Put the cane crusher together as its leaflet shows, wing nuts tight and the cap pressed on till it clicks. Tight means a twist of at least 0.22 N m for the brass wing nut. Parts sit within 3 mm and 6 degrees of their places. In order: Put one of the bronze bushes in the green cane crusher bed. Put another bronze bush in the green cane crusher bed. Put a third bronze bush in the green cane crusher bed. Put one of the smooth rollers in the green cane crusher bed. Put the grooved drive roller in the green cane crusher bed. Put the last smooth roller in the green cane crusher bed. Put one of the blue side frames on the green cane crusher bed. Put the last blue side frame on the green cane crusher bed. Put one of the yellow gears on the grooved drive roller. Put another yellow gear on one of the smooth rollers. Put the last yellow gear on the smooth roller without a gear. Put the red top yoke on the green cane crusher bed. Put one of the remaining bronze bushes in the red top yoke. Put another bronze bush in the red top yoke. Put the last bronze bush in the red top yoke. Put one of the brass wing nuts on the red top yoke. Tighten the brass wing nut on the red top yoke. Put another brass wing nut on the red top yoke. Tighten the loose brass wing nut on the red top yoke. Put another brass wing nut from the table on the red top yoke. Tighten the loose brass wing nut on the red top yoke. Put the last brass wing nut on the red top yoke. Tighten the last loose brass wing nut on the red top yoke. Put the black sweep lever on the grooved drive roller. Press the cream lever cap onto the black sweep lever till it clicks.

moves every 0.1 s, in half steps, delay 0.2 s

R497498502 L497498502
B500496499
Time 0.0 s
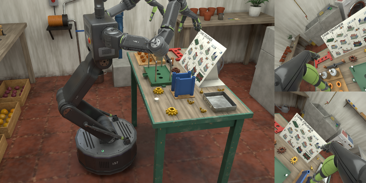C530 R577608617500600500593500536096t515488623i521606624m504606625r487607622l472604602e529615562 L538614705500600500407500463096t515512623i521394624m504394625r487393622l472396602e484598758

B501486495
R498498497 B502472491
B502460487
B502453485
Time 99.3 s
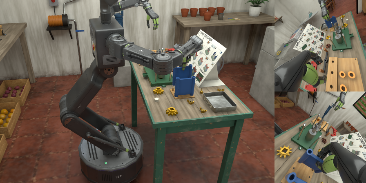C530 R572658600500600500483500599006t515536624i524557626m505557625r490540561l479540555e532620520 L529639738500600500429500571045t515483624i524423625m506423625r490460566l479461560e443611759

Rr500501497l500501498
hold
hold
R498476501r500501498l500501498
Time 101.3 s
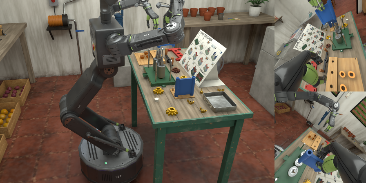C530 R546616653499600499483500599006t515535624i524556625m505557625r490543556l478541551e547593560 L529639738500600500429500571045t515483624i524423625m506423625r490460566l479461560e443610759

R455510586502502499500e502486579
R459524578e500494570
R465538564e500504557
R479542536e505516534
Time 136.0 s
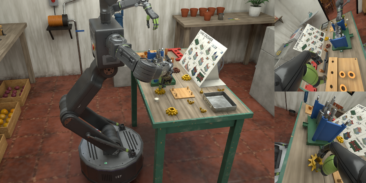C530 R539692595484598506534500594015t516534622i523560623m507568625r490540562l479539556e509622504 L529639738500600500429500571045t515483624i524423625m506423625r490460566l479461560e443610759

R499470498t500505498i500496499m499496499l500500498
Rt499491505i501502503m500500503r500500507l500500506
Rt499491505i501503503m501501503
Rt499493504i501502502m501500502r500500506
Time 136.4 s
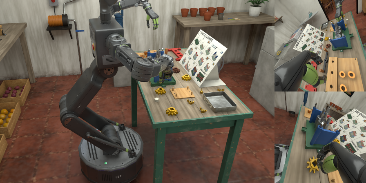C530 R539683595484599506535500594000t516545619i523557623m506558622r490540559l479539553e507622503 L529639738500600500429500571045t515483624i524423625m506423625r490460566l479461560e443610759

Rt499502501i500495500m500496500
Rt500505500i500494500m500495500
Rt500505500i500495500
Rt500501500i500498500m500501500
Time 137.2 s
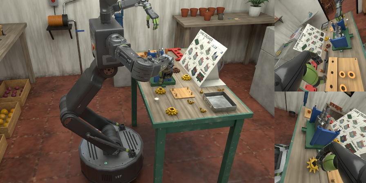C530 R539684595484598506535500594014t515533625i524561626m506563625r490540566l479539560e507622503 L529639738500600500429500571045t515483624i524423625m506423625r490460566l479461560e443610759

hold
hold
hold
hold
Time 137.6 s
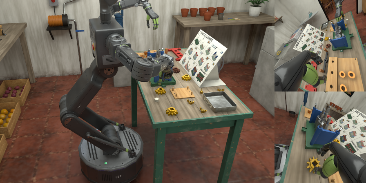C530 R539684595484598506535500594045t515517624i524577626m506578625r490540566l479539560e507622503 L529639738500600500429500571045t515483624i524423625m506423625r490460566l479461560e443610759

hold
R500514500
R501530502
R500540500
R500540500
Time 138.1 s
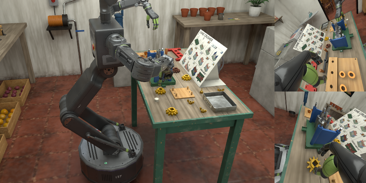C530 R540687595484598506534500594046t515516624i524577626m506578625r490540566l479539560e508622503 L529639738500600500429500571045t515483624i524423625m506423625r490460566l479461560e443610759

R500536500
R499528498
R499516498
hold
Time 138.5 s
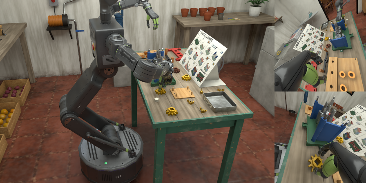C530 R540695595484598506535500594046t515516624i524577626m506578625r490540566l479539560e511623505 L529639738500600500429500571045t515483624i524423625m506423625r490460566l479461560e443610759

hold
Rt500506500i500494499m500495500
hold
Rt500506500i500494500
Rt500504500i500496500m500495500
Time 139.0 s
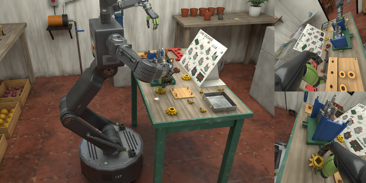C530 R540696596484598506535500594041t515519624i524574625m506575625r490540566l479539560e511624505 L529639738500600500429500571045t515483624i524423625m506423625r490460566l479461560e443610759

Rt500499500i500496500m500495500
Ri500499500
Rt500501500m499500500
R499498498t501510498i499497499m500498499r500500499l500500499
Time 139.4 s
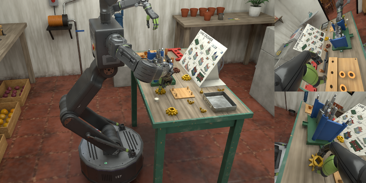C530 R540695596484598506535500594035t515520625i524569625m506570625r490540566l479539560e511624505 L529639738500600500429500571045t515483624i524423625m506423625r490460566l479461560e443610759

R499496498t501518496i499493498m500495498r500500497l500500497
Rt502522495i499490498m500491497
R500490500t501519495i499490498r500500497l501500497
R497472500i499489498m500490497r500500497l501501498
R497456500t501513497i499494499m500492498l501501498
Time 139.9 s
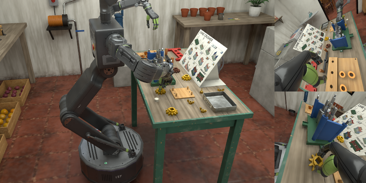C530 R540695595484598506535500594030t515524624i524569625m506570625r490540563l479539557e511623505 L529639738500600500429500571045t515483624i524423625m506423625r490460566l479461560e443610759

R499448498t501509498i499496499m500494499r500500497l500500498
R499452498t500505499i499497499m500496499r500500497l500500498
R500470500t498491505i501501502m500501503r500500506l500499505
Rt498491505m500500503
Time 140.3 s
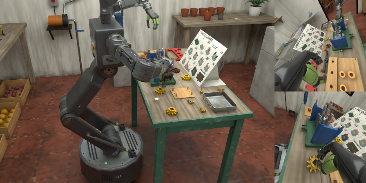C530 R540686595484599506535500594002t517542620i522558623m506560623r491540560l479540555e508622503 L529639738500600500429500571045t515483624i524423625m506423625r490460566l479461560e443610759

R500498500t499494504i501502502m500500503l500499505
Rt500503501i500497501m500496501
Rt500506500i500495500m500495500
Rt500506500i500495500m500494500
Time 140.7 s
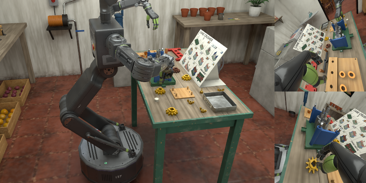C530 R540684595484598506535500594010t515535624i523560625m506559626r491540566l479539560e508622503 L529639738500600500429500571045t515483624i524423625m506423625r490460566l479461560e443610759

Rt500491500i500508500m500509500
Rt500477500i500522500m500517499
Ri500521500m500517499
Rm500515500
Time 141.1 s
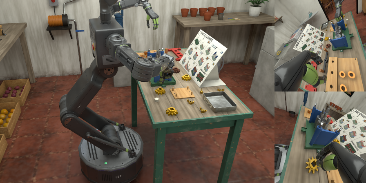C530 R540684595484598506535500594008t515536625i524559626m506559626r491540566l479539560e508622503 L529639738500600500429500571045t515483624i524423625m506423625r490460566l479461560e443610759

hold
hold
Rt500499500
hold
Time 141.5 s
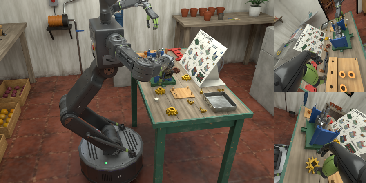C530 R540684595484598506535500594045t515517625i524577626m506577625r491540566l479539560e508622503 L529639738500600500429500571045t515483624i524423625m506423625r490460566l479461560e443610759

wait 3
R499500498500492500500
R497504500501484502500
R498508501501474502500
R498510501500466500500
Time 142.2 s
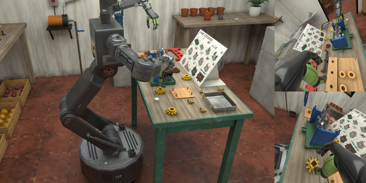C530 R540684595484598506531500595046t515516625i524577626m506578626r491540566l479539560e509622504 L529639738500600500429500571045t515483624i524423625m506423625r490460566l479461560e443610759

R498512501500464500500e531498514
R497514500500464500500e532496516
R497512500502464499500
R497512500501466502500
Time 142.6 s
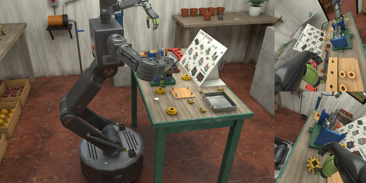C530 R540687596482598501507500600046t515516625i524577626m506578626r491540566l479539560e515622507 L529639738500600500429500571045t515483624i524423625m506423625r490460566l479461560e443610759

R497516500501474502500
R497524500500484500500
R497532500
R499534498
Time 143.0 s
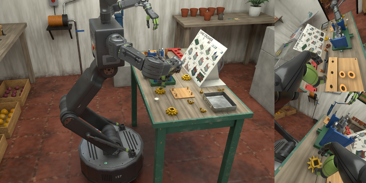C530 R539690596482598498485499599046t515516625i524577626m506578626r491540566l479539560e520623511 L529639738500600500429500571045t515483624i524423625m506423625r490460566l479461560e443610759

R499522498
hold
hold
Rt500506500i500495500m500495500
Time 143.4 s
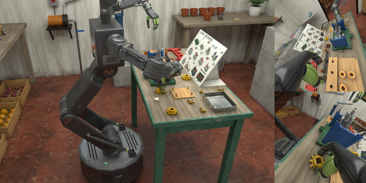C530 R539696596482598497483500599046t515516625i524577626m506578626r491540566l479539560e522624511 L529639738500600500429500571045t515483624i524423625m506423625r490460566l479461560e443610759

hold
Ri500494500m500495500
Rt500505500i500494500m500494500
Rt500500499i500494500m500495500
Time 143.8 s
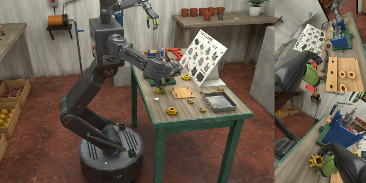C530 R539696596482598497483500599037t515521625i524572626m506573626r491540566l479539560e521624511 L529639738500600500429500571045t515483624i524423625m506423625r490460566l479461560e443610759

Rt500499500i500494500m500494500
Rt501506499i500496499m500497499r500500499
R499496498t502521496i499493498m500494497r500500497l500501498
Rt503532490i498489496m500489495l501500497
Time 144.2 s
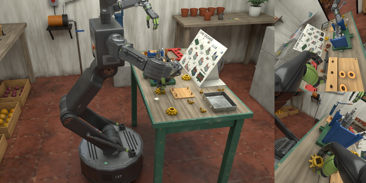C530 R539696596482598497483500599033t515520625i524568626m506568626r491540566l479539560e521624511 L529639738500600500429500571045t515483624i524423625m506423625r490460566l479461560e443610759

R499494498t503534488i498485495m499487494r500500497
R497490500t503532489i498483495m499484494r500500497l501500497
R498472501i498482495
R500452500r499500497l500500498
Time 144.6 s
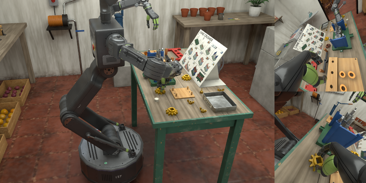C530 R539696595482598497483500599029t515525624i524569626m506569625r491540563l479539557e521624511 L529639738500600500429500571045t515483624i524423625m506423625r490460566l479461560e443610759

R499444498r499500497l500500498
R499448498
R497468500r500501497l500501498
hold
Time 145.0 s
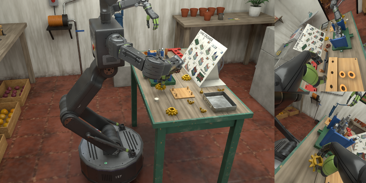C530 R539685595483598497483500599029t515524624i524569626m506569625r490540559l479539554e519622510 L529639738500600500429500571045t515483624i524423625m506423625r490460566l479461560e443610759

hold
Rr500501499l500501498
R499494498
R499478498
R500456500r500501499l500501499
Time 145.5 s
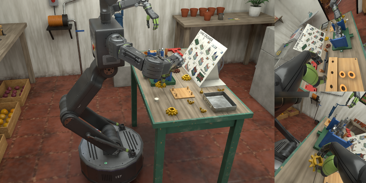C530 R539684596482598497483500599029t515524624i524569626m506569625r490541557l478541552e519622510 L529639738500600500429500571045t515483624i524423625m506423625r490460566l479461560e443610759

R498430501500506500500
R500410503500512500500e487476492 Le500502500
R501402514500518500500r499501499
R500406530500524500500
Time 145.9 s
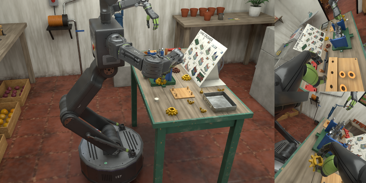C530 R539673596482598498486500599029t515524624i524569626m506569625r490542556l478542551e517619508 L529639738500600500429500571045t515483624i524423625m506423625r490460566l479461560e443610759

R500418550499526498500
R503430568499526498500
R504444582500526500500
R503456590500524500500e559456558
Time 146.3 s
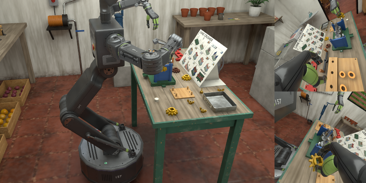C530 R540654604483599501504500600029t515524624i524569626m506569625r490543556l478542550e522613512 L529639738500600500429500571045t515483624i524423625m506423625r490460566l479461560e443610759

R501462594500524500500e557450562
R503464593500524500500e553450570
R501466592502524499500
R501464592500524497500
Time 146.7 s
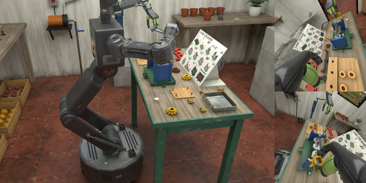C530 R540645624482598504521500598029t515524624i524569626m506569625r489543556l478542550e534603526 L529639738500600500429500571045t515483624i524423625m506423625r490460566l479461560e443610759

R503464590500524497500
R504472585502522499500
R500496557502514499500e516470558
R498516524502508499500
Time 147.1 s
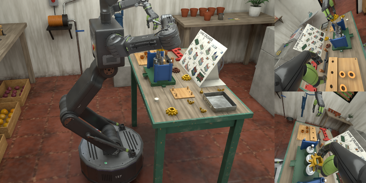C530 R541638644484599506538500593029t515524624i524569626m506569625r489543556l478542550e542593544 L529639738500600500429500571045t515483624i524423625m506423625r490460566l479461560e443611759

R500514503
R499504496
hold
hold
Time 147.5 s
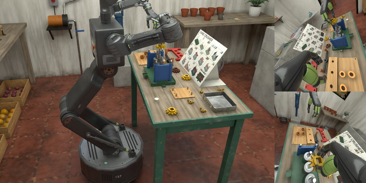C530 R541640651484598508542500591029t515524624i524569626m506569625r489543556l478542550e543592548 L529639738500600500429500571045t515483624i524423625m506423625r490460566l479461560e443610759

R493500500
R487504500503502500500
R490514497
R496526495
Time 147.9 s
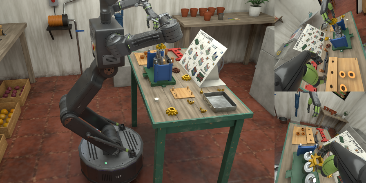C530 R540641651484598508543499590029t515524624i524569626m506569625r489543556l478542550e543592548 L529639738500600500429500571045t515483624i524423625m506423625r490460566l479461560e443610759

R498532497
R498534497
R498534497
R498534497
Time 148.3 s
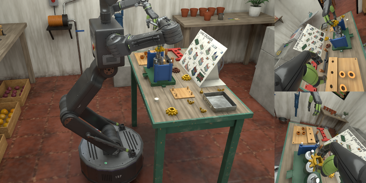C530 R539647651484598509543499590029t515524624i524569626m506569625r489543556l478542550e544595548 L529639738500600500429500571045t515483624i524423625m506423625r490460566l479461560e443610759

R498532497e505510506
R499532498
R499530498
R498528497
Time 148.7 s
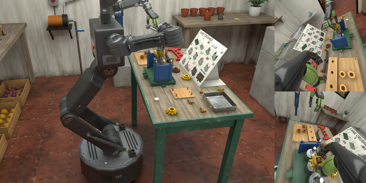C530 R539655651484598509543499590029t515524624i524569626m506569625r489543556l478542550e546598548 L529639738500600500429500571045t515483624i524423625m506423625r490460566l479461560e443610759

R498514497
hold
hold
hold
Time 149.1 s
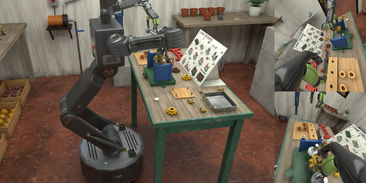C530 R539660651484598509543499590029t515524624i524569626m506569625r489543556l478542550e546600549 L529639738500600500429500571045t515483624i524423625m506423625r490460566l479461560e443610759

hold
R500508497
R500518497
R498522497
R498520497t502524493i498486496m500489496
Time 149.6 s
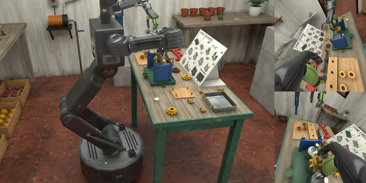C530 R539663651484598509543499590029t515524624i524569626m506569625r489543556l478542550e547602549 L529639738500600500429500571045t515483624i524423625m506423625r490460566l479461560e443610759

R499510498t501508498i499495499m500496499
R499500498t500499500i500501500m500501500
Rt500497500i500503500m500503500
Rt500496500i500505500m500505500
Rt500492500i500509500m500510500r500500503l501498504
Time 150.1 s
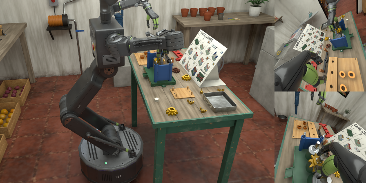C530 R539665651484598509543499590033t515522624i524570626m506570625r489543556l478542550e547603549 L529639738500600500429500571045t515483624i524423625m506423625r490460566l479461560e443610759

Rt500494500i500507500m500507500r500499503l500499503
Rt500497500i500504500m500503500r500498507l501498506
Rr500499503l500499502
Rt500501500i500499500l501498504
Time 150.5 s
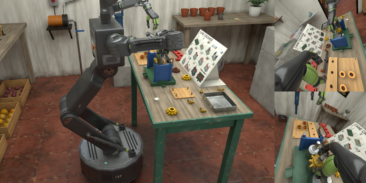C530 R539666651484598509543499590048t515515624i524578626m506578625r490542558l478541553e547603549 L529639738500600500429500571045t515483624i524423625m506423625r490460566l479461560e443610759

Rr500500502l501499503
hold
hold
R499476498r500500502l500500501
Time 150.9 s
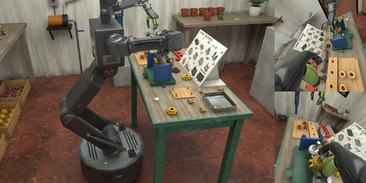C530 R539665651484598509543499590046t515516624i524577626m506577625r490541562l479539558e547603549 L529639738500600500429500571045t515483624i524423625m506423625r490460566l479461560e443610759

R502454496499498498500r500500502
R514434495498490497500e487460492
R528434494498482494500
R556470491500476493500r500499501
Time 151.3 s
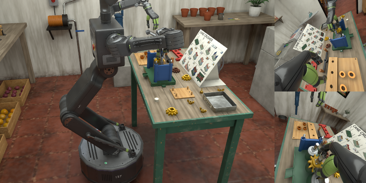C530 R540659650485598508542499591046t515516624i524577626m506577625r490541565l478539559e546598548 L529639738500600500429500571045t515483624i524423625m506423625r490460566l479461560e443610759

R582514483498474491500
R596536481497474492500
R597540479498474491500
R593538480498474491500
